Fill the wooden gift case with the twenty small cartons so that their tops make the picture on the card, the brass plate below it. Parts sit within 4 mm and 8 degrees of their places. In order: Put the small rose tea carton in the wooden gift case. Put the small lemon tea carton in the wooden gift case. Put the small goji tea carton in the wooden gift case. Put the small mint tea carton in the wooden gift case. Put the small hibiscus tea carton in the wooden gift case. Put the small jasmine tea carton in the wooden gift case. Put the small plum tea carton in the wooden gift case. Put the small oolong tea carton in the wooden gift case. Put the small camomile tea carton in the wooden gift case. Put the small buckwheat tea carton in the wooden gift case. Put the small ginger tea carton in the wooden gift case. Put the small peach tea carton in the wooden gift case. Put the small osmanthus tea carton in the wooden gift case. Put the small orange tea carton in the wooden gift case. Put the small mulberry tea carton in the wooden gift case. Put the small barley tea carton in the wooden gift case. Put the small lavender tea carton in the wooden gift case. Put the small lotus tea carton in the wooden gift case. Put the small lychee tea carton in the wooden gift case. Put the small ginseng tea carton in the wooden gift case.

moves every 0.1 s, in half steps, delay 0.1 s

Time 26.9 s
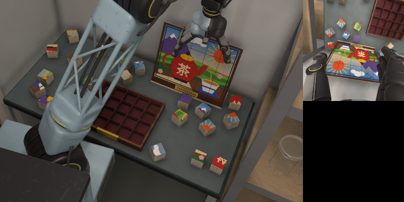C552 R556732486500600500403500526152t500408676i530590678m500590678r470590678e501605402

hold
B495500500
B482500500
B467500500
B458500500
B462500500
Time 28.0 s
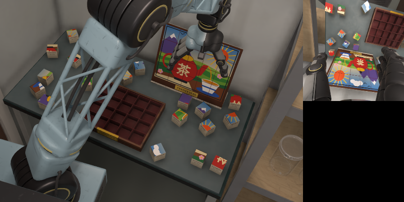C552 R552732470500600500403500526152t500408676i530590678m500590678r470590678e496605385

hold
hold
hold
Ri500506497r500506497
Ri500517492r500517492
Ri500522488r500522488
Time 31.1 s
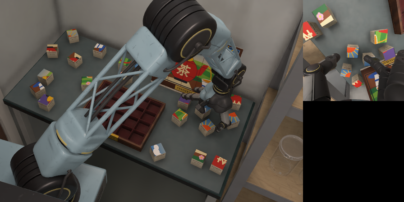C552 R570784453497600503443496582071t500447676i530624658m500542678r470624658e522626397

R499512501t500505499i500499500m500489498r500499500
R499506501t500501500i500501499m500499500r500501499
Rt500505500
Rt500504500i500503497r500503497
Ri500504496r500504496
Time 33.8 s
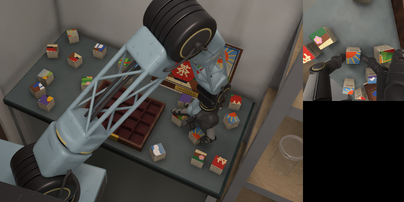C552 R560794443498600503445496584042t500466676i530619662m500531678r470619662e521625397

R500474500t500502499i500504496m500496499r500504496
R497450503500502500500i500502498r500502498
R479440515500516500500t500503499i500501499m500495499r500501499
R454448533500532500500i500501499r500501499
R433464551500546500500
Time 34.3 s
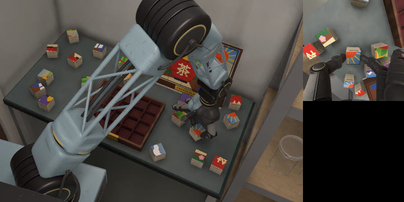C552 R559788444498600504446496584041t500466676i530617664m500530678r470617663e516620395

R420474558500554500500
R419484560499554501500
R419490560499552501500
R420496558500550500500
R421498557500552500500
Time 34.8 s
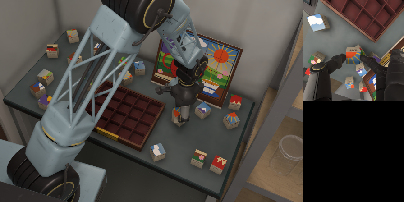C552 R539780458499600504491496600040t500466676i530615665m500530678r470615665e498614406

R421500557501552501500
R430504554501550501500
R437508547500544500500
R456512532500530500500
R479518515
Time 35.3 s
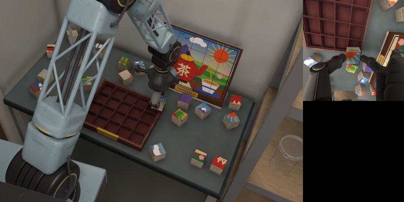C552 R522780471501600504532496595040t500466676i530615665m500530678r470615665e482614418

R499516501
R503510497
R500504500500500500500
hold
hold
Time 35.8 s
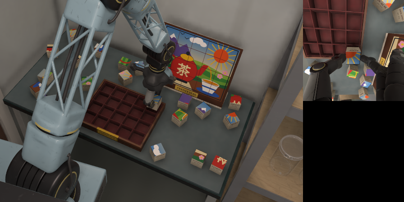C552 R518784474501600504540496591040t500466676i530615665m500530678r470615665e481616421

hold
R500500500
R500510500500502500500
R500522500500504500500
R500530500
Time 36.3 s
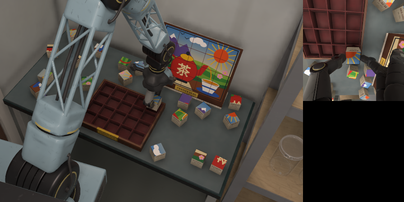C552 R518785474502600504541496591040t500466676i530615665m500530678r470615665e482616422

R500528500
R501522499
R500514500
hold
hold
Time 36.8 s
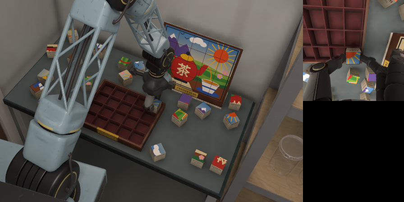C552 R518791474502600504542496591040t500466676i530615665m500530678r470615665e484620426

R500500500
hold
Rt500502500i500503498m500497499r500503498
R500502500t500501500i500501499m500499500r500501499
Rt500499500i500501500m500501500r500501500
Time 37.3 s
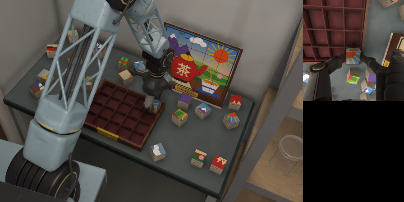C552 R518791474502600504542496591041t500466676i530616665m500530678r470616665e484620426

R500504500
R500504500t500499500i500499501m500501500r500499501
R500504500t500499500i500499501m500501500r500499501
R500500500t500497500m500503500
R499482499t500493500i500503497m500507500r500503497
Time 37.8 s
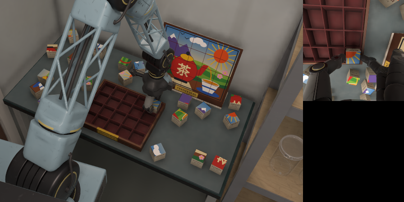C552 R518792474502600503542496591044t500465676i530615665m500532678r470615665e485621426

R503464494i500507495m500507500r500507495
R522458476499502499500t500496500i500506495r500506495
R544466454497502497500i500505496r500505496
R567476432497502497500i500505496r500505496
R580482416499504496500i500505496r500505496
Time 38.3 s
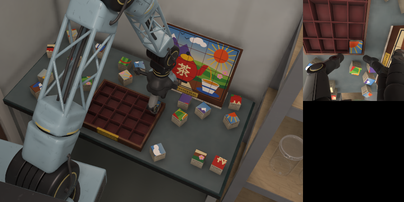C552 R522785469503600503543496590057t500459676i530618663m500539678r470618663e483616421

R588488406497504494500i500505495r500505495
R590494404496504493500i500504497r500504497
R592498402496504493500i500504496r500504496
R593500401496504493500i500504496r500504497
R593504401496504493500i500502498
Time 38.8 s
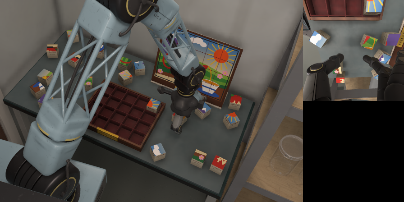C552 R547782444508600500545496589057t500459676i530624658m500539678r470624658e492613410

R590506404496506493500
R589510405
R585510412497504494500
R573514423497504494500
R556516440497502494500
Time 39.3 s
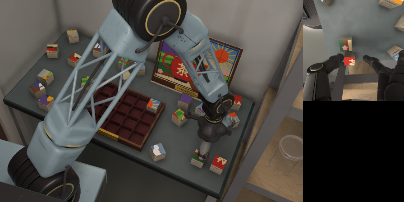C552 R570784420512599498549496587057t500459676i530625656m500539678r470624658e505615400

R532516464
R513516487
R501514501
R497508503
hold
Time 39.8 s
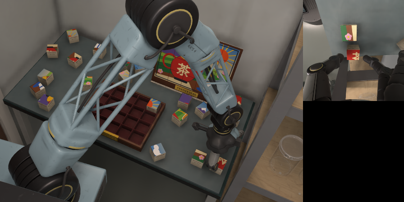C552 R576788414514599497549496587057t500459676i530625656m500539678r470624658e512619398

hold
hold
hold
R503514500t500502500m500498500
R503526500500498500500t500505500m500495500
R503530500m500494500
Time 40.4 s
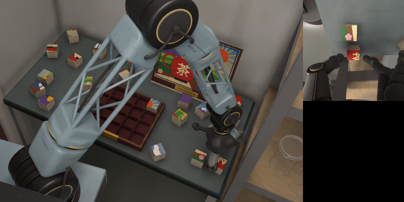C552 R576789414514599497549496587057t500459676i530625656m500539678r470624658e512619399

R500522500500498500500t500505500m500494500
R500514500t500505500m500494500
Rt500505500m500494500
Rt500505500m500494500
R500496500t500501499i500499501m500497499
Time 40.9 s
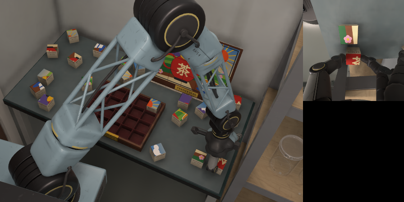C552 R576794414514599497548496588042t500466676i530625656m500531678r470624658e516622400

R500474500t500502499i500495504m500496498r500498501
R496450501i500493506r500497503
R477436511500508500500i500493506r500497503
R453440523500518500500i500494505r500499501
R429450539499526501500i500495504e421462519
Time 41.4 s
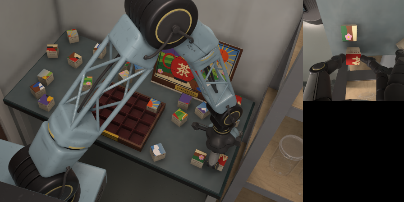C552 R576787414514599497548496588041t500466676i530620661m500530678r470619662e509617398

R415458547499532501500e425466512
R406468550499536501500e435470505
R407476551500538500500e446476502
R406484550500538500500e453480504
R406490550500540500500e450486515
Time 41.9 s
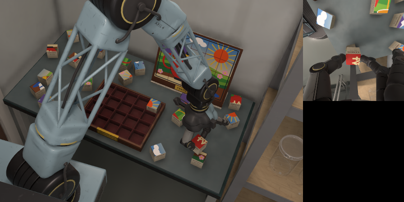C552 R554776426513599493572496569041t500466676i530614665m500530678r470619662e491609401

R406494550499540501500
R406496552500542503500
R403498552501544501500
R399502554500546500500
R395504558500548500500
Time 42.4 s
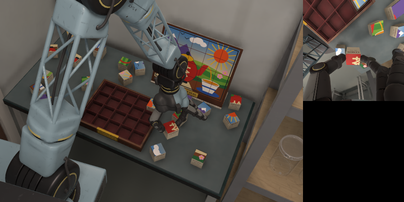C552 R529774438509599489592496539041t500466676i530614665m500530678r470619662e477606407

R390506562500550500500
R386508561500552503500
R383510561500550503500
R385512562501548501500
R390514559501544501500
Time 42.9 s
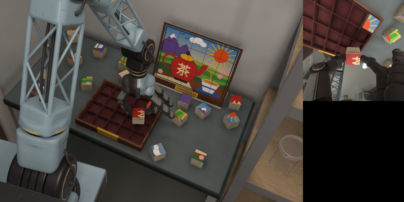C552 R500776453504599485600496495041t500466676i530614665m500530678r470619662e461608417

R399516554501540501500
R415518547501534501500
R430518537501528501500
R452518525500518503500
R476518512501508501500
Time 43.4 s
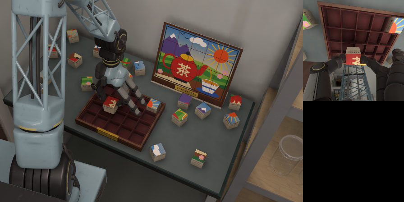C552 R476780466499599485592495462041t500466676i530614665m500530678r470619662e448612425

R494516503500502500500
R500512500
hold
R503502500501500501500
R501500499
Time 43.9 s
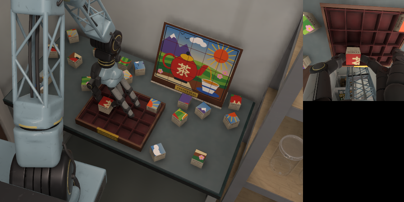C552 R472783468498599485591495459041t500466676i530614665m500530678r470619662e447614428

hold
hold
R500510497
R503524494501498501500
R501530496
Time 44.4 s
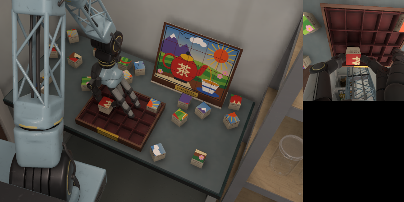C552 R473784468498599485591496459041t500466676i530614665m500530678r470619662e447614428

R501528499
R499522499
R500516500
hold
hold
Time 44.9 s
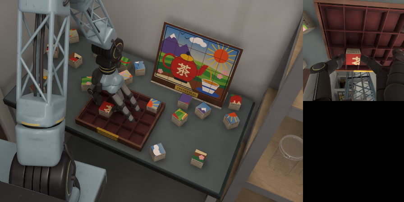C552 R473791467497599486591497459041t500466676i530614665m500530678r470619662e450618433

hold
hold
R500502500i500499501m500498500
R500504500t500501500i500499500m500499500
R500504500t500499500i500500499m500501500
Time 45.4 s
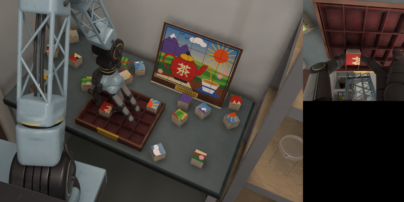C552 R473791467497599486591497459041t500466676i530614666m500530678r470619662e450618433

R500504500i500501499
Rt500499500m500501500
Rt500498500m500501500
R501482499t500496500m500503500
R497464503500498500500t500493500i500503498m500507500r500502498
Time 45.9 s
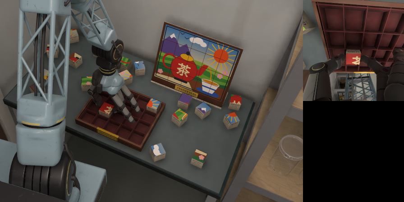C552 R473792467497599486591497459044t500464676i530615665m500532678r470619662e450618434

R480460525503490500500t500495500i500506495m500507500r500504497
R461470552506478497500i500507494r500505496
R445482578509468497500i500506495
R434490590510462496500i500505496r500503497
R431498595511460497500
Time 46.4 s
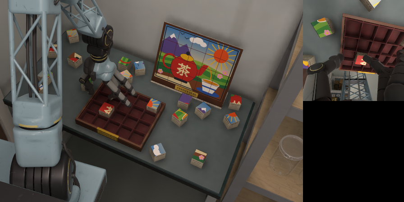C552 R464784479501600490597497475057t500459676i530622659m500539678r470622659e444615429

R431502595511460497500r500503497
R439506584511466500500r500504496e486520522
R452512569511472500500e494518523
R474516539507484502500r500505496
R491518514503494500500
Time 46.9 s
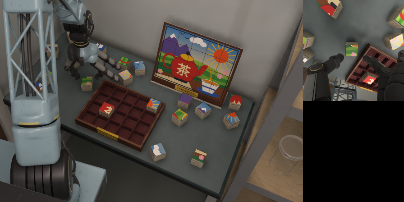C552 R449785500504600500600496505057t500459676i530625657m500539678r470621660e437620435

R500512500r500503497
R501506499
hold
hold
hold
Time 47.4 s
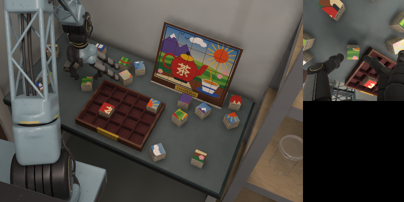C552 R449788501504600500600496506057t500459676i530625657m500539678r470625657e437622437

R501514499t500502500m500498500
R500528500t500505500m500495500
R500534500
R500526500t500505500m500495500
R501516499t500505500m500495500
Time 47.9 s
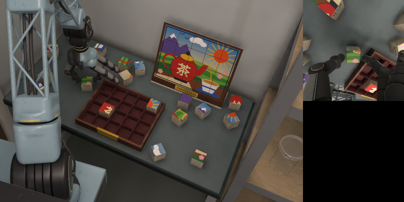C552 R449793501504600500600496506049t500463676i530625657m500535678r470625656e437624440

Rt500505500m500495500
R500502500t500505500m500495500
R500496500t500501500m500499500
R500474500t500502499i500497503m500496499r500496503
R503450497500498500500i500493506r500493506
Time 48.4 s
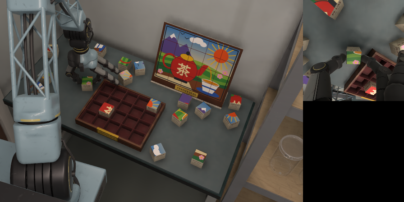C552 R449794501504600500600496506041t500467676i530625657m500531678r470625657e437626442

R513440487501480501500t500503500i500494505m500495499r500493506
R529448475500458500500t500503500r500494505
R546460464500438500500i500496503r500495504
R552468455500426500500
R556474448500422500500t500503499i500496503r500497502
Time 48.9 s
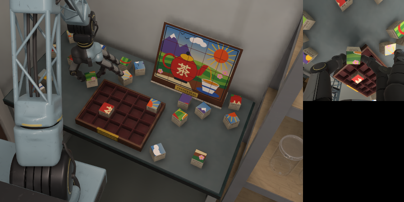C552 R455781495503600502592496538040t500467676i530617663m500530678r470616664e444616431

R559482448500424500500
R557488450500426500500
R556492451499430499500
R556492451499434499500
R556494451499438501500
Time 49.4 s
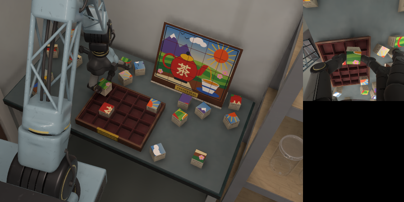C552 R470778482502600504549495587040t500467676i530614666m500531678r470613666e461610420

R556496451499440501500
R556500451499440501500
R553500454500438500500
R554502453500438500500
R554502453500438500500
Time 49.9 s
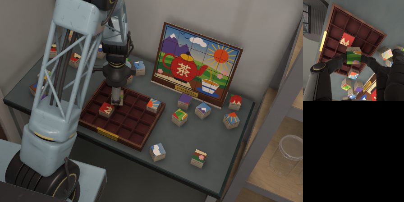C552 R484777470499600504495495600040t500467676i530614666m500531678r470613666e477608410

R553504454499436499500e561504457
R552504455499434499500e561506457
R552506455500434500500
R553508454500430500500
R554510453500426500500
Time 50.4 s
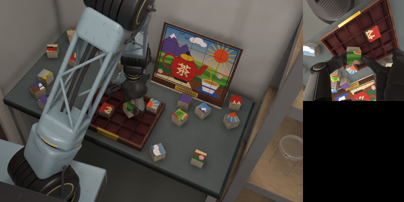C552 R497778459497600504441495581040t500467676i530614666m500531678r470613666e492608399

R549512458500430500500
R541514465500440500500
R526516478499460499500
R513518490
R501516499
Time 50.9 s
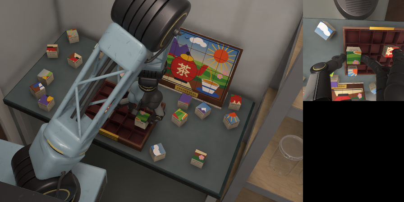C552 R507781450496600502409495542040t500467676i530614666m500531678r470613666e506612390

R500510500
R500504500500500500500
hold
hold
hold
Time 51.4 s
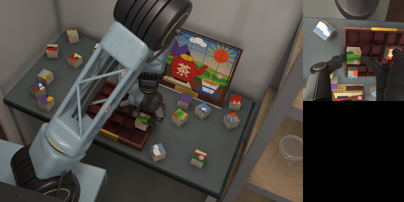C552 R508784450496600501409496542040t500467676i530614666m500531678r470613666e507613392

R500500500500498500500
R500512503
R500524503500496500500
R500530503
R500528500
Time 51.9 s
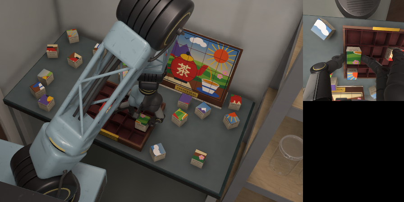C552 R508787450496600501408495540040t500467676i530614666m500531678r470613666e508615394

R499522499
R499516499
hold
R500502500
hold
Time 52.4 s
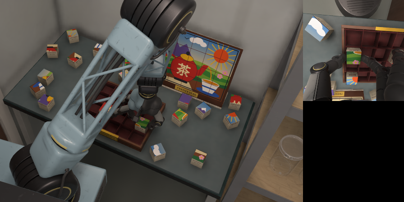C552 R507791450496600501408496540040t500467676i530614666m500531678r470613666e510618398

hold
R500502500t500501500m500498500
Rt500499500m500499500
R500504500m500501500
Rt500499500
R500504500t500499500m500501500
R500500500t500498500m500501500
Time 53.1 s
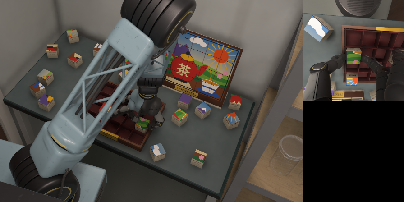C552 R507792450496600501408496540043t500466676i530614666m500532679r470613666e510618399

R500482500t500495500i500501500m500505500r500501500
R503464500t500493500i500505496m500507500r500506496
R525458503499494499500i500507494r500508494
R551466506496486501500i500508494r500507494
R579474512493480504500i500506495r500505495
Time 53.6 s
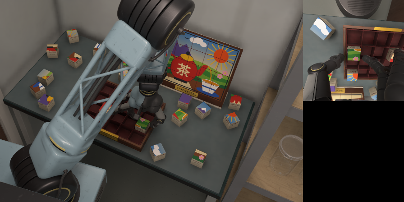C552 R509786450496600501408496538055t500460676i530618663m500538679r470619662e509615394

R600482514493476504500i500504497r500503497
R614488517491472503500r500505496
R624492519490468501500r500505496
R628494520487466501500r500504496
R633498519489464500500e565560501
